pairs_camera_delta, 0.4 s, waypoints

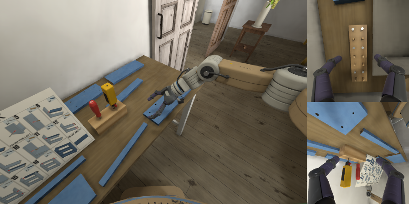R -15 25 586, -71 49 51, 4 75 -66, 94, tips 0 -56 146, 0 55 146. L -681 178 501, 13 53 84, 77 48 -42, 83, tips 0 51 146, 0 -49 147. Base. Camera 592, 0 -66 -75

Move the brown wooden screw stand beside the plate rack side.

R: position x=-1 y=+0 z=-1 rotation rx=+0.1 ry=-0.1 rz=+0.0 grip=+1 index index_x=+0 index_y=+0 index_z=+0 | L: position x=-1 y=+5 z=+2 rotation rx=+0.0 ry=+0.0 rz=+0.0 thumb thumb_x=+0 thumb_y=+0 thumb_z=+0 index index_x=+0 index_y=+0 index_z=+0 | base forward=+0 left=+0 turn_left=+0.0
